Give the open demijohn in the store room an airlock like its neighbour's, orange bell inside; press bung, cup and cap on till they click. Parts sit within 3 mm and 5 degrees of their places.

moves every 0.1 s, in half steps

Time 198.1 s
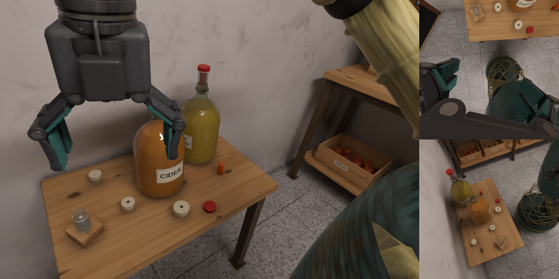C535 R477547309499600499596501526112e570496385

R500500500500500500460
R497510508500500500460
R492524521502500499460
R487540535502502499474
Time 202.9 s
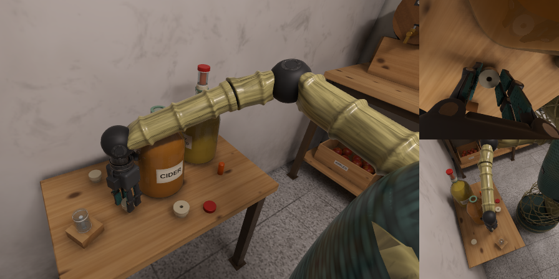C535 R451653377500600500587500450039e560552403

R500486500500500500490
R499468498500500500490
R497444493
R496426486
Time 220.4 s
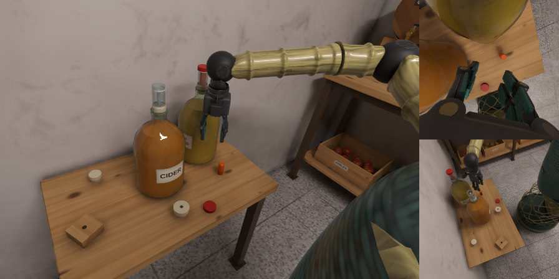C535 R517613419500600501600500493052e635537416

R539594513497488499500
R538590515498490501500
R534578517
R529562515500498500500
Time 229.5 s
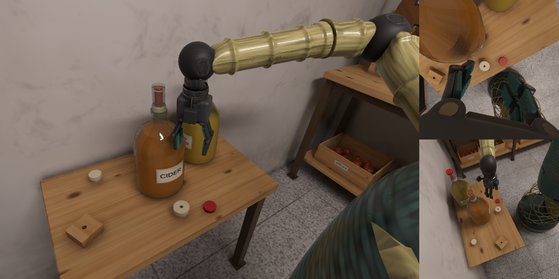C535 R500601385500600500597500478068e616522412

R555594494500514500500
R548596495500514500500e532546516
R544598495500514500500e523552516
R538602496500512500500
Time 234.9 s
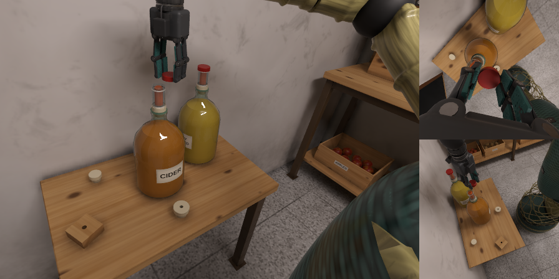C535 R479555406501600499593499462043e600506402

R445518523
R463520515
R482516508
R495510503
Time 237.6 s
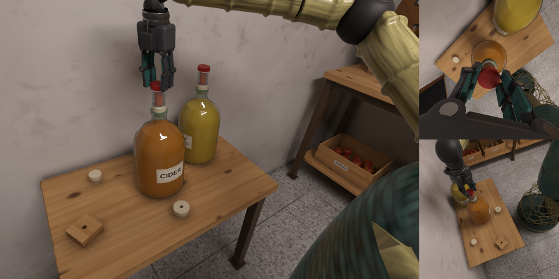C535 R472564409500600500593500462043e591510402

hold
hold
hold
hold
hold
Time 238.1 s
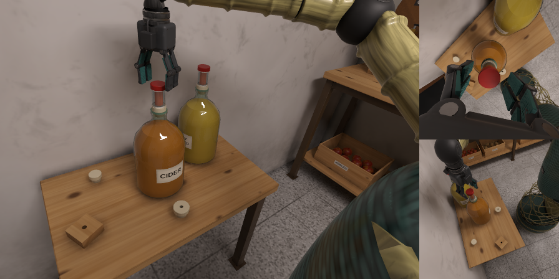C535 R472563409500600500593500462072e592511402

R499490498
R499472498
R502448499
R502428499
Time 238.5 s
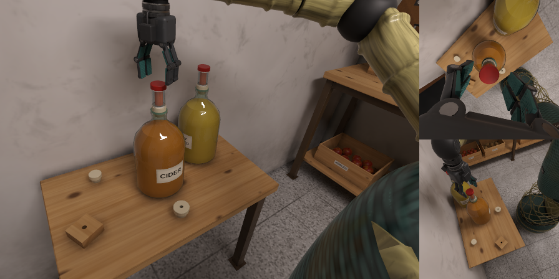C535 R472557409500600500593500462072e591508401

R499424498
R499436498
R500456500
R500474500
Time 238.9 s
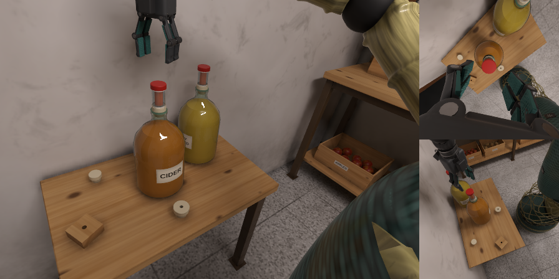C535 R472544409500600500593500462072e590503397

R500488500
hold
R500500500
hold
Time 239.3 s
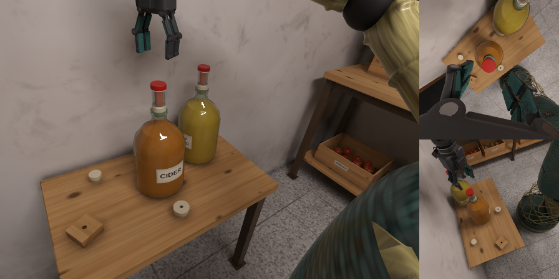C535 R472542409500600500593500462072e590502397

hold
hold
hold
hold
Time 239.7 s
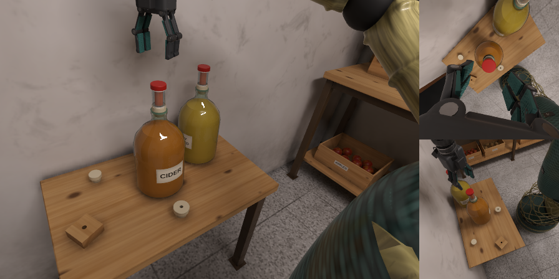C535 R472542409500600500593500462072e590502397

hold
hold
hold
hold
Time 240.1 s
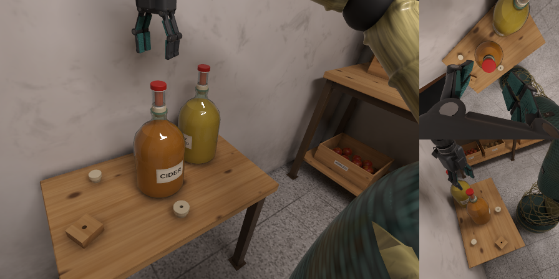C535 R472542409500600500593500462072e590502397

done
